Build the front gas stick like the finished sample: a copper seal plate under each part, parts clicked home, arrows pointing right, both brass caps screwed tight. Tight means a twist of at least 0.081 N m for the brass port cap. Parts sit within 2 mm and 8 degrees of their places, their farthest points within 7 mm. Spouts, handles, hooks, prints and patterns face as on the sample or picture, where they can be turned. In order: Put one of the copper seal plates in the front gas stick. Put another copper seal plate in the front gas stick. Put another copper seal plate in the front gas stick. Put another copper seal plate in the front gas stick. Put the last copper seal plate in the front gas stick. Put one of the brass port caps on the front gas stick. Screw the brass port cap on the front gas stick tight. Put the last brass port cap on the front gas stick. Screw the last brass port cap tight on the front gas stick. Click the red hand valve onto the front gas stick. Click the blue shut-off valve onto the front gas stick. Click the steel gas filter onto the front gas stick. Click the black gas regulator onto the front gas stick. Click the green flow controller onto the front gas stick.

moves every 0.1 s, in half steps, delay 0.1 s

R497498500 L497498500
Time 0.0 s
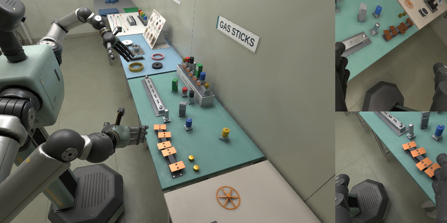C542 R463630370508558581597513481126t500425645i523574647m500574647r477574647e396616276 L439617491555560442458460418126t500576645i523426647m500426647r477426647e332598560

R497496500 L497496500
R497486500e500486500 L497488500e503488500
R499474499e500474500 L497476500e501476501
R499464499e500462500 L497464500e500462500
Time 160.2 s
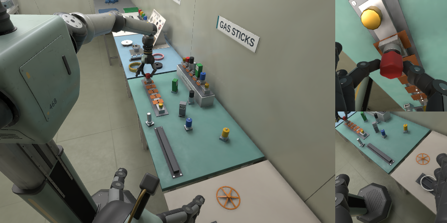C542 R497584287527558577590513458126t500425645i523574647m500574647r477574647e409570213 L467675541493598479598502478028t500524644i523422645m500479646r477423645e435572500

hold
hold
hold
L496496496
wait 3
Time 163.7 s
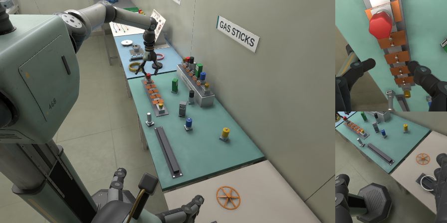C542 R497584287527558577590513458126t500425645i523574647m500574647r477574647e409570213 L474665528498597476600502502049t500535645i523404635m500468646r477406635e425562503

L550496394492446497500i500493494
L550496394492446497500i500496496r500497498
L549496396492446497500e476490501
L551496393492444494500i500497497r500499499e479496501
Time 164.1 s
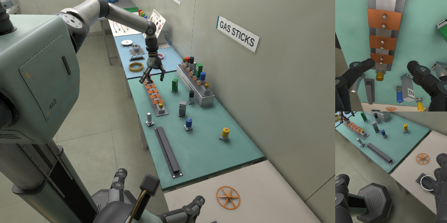C542 R497584287527558577590513458126t500425645i523574647m500574647r477574647e409570213 L485664506510596473591502541049t500534645i523400631m500467646r477398629e417556504

L549496396492444494500i500498498
L550496394493444493500
L547500397494446494500r500497497
L550498397494446494500r500497497
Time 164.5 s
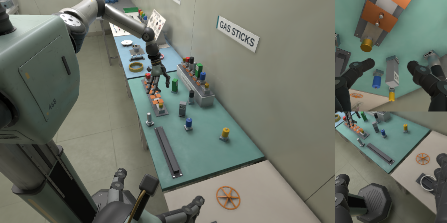C542 R497584287527558577590513458126t500425645i523574647m500574647r477574647e409570213 L497664483525594476567501574049t500534645i523398629m500467646r477400632e414556504

L550500394494446494500r500496496
L550504397496446493500r500497497
L550508394497444494500r500497498
L549512396497446494500
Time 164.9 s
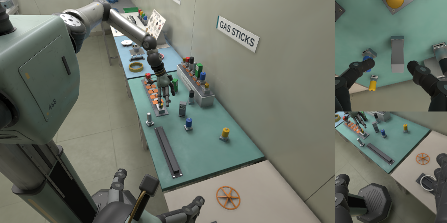C542 R497584287527558577590513458126t500425645i523574647m500574647r477574647e409570213 L508665461538592486533501594049t500534645i523398629m500467646r477400632e421561503

L547516397499446493500e601560474
L543518410500452494500e609556460
L539516420500458494500
L527514442501468496500
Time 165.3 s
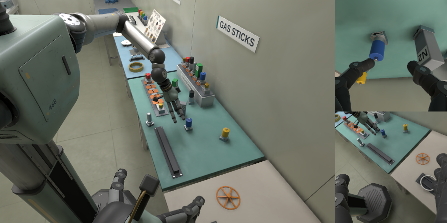C542 R497584287527558577590513458126t500425645i523574647m500574647r477574647e409570213 L519668440544590501497500600049t500534645i523398629m500467646r477398629e442573498

L517508460500478497500
L506502483
hold
hold
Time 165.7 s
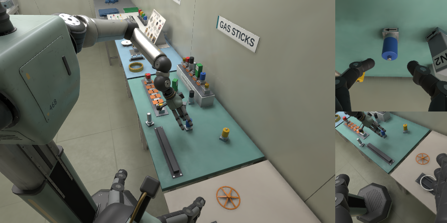C542 R497584287527558577590513458126t500425645i523574647m500574647r477574647e409570213 L522670433545589507483500599049t500534645i523398629m500467646r477398629e454579491

hold
L499500501
hold
L499500501
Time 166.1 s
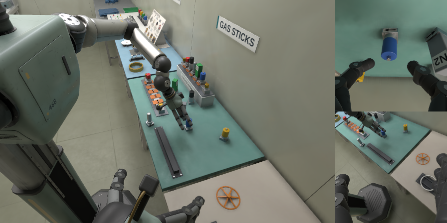C542 R497584287527558577590513458126t500425645i523574647m500574647r477574647e409570213 L522670433545589507484500599049t500534645i523398629m500467646r477398629e454579491

L499502504
hold
hold
hold
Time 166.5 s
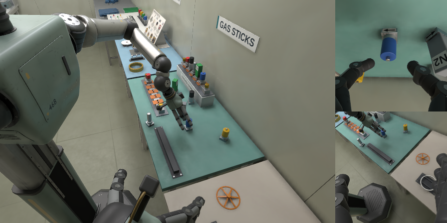C542 R497584287527558577590513458126t500425645i523574647m500574647r477574647e409570213 L522670434545589507484500599049t500534645i523398629m500467646r477398629e454579491

L510514499
L521530496499500499500
L528542497
L528544503499500499500
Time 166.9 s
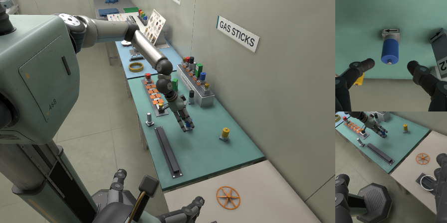C542 R497584287527558577590513458126t500425645i523574647m500574647r477574647e409570213 L525675433545589507484501599049t500534645i523398629m500467646r477398629e455581490

L524542504
L518534504
L508516503
L501504501
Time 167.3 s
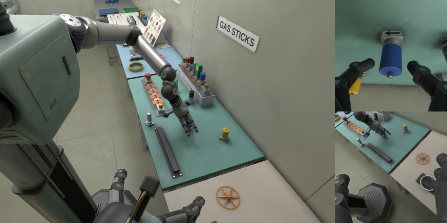C542 R497584287527558577590513458126t500425645i523574647m500574647r477574647e409570213 L531683433546589506483501599049t500534645i523398629m500467646r477398629e457585487

hold
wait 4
L496498501
hold
hold
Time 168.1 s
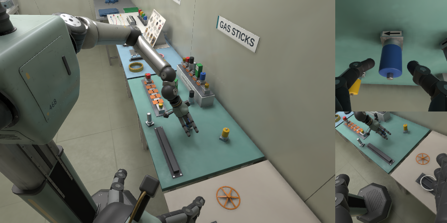C542 R497584287527558577590513458126t500425645i523574647m500574647r477574647e409570213 L530683434546589506484502599049t500534645i523398629m500467646r477398629e457585487

hold
Lt500496500m500503500
Lt500493500m500507500
Lt500490500m500510500
Lm500511500
Lt500494500m500505500
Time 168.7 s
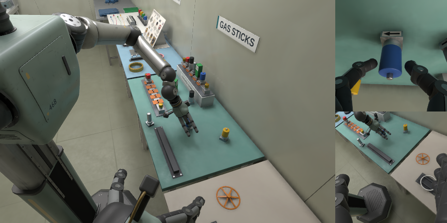C542 R497584287527558577590513458126t500425645i523574647m500574647r477574647e409570213 L530683434546589506484501599035t500527645i523398629m500475646r477398629e457586487

Lt500499500m500501500
L499498501t500488496i500502502m500518494r500503502
Lt500477490i500504504m500534484r500506505
Lt500471486i500506505m500541477r500506505
Lt500474488i500506505m500538479r500506505
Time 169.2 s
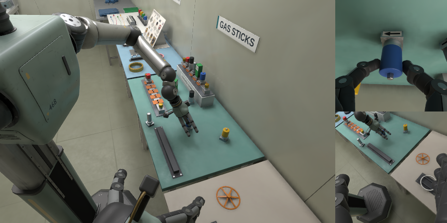C542 R497584287527558577590513458126t500425645i523574647m500574647r477574647e409570213 L531683434546589506484501599028t500524645i523399630m500478646r477400631e457586487

L497486500t500474489i500506505m500538480r500506505
L496468501t500475489i500507505r500507505
L480452508i500507505m500538481r500507504
L448444524t500475490i500506504m500537481r500507504
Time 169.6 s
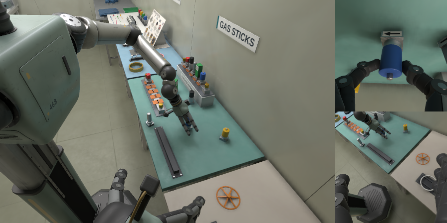C542 R497584287527558577590513458126t500425645i523574647m500574647r477574647e409570213 L530681434546589506484501599027t500523644i523406637m500478646r477408637e457584488

L419444541i500506504r500507504
L401450550t500476490i500505503r500507504
L394454557
L395456559m500536482r500505502
